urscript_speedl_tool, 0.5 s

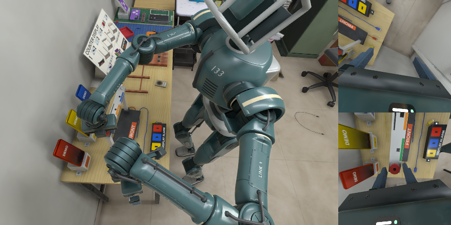R -211 691 344, -4 98 18, 98 0 21, 42. L -70 594 137, 1 100 -1, 23 -1 -97, 110. Base. Camera 906, 5 84 54, 100 -6 0

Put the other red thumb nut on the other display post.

speedl(in_tool([0.028, 0.004, -0.112, 0.00, 0.00, -0.01]), a=5) # right
rq_move(157) # right
speedl(in_tool([0.000, 0.000, 0.000, 0.00, 0.00, 0.00]), a=5) # left
rq_move(0) # left
set_base([0.000, 0.000, 0.000])
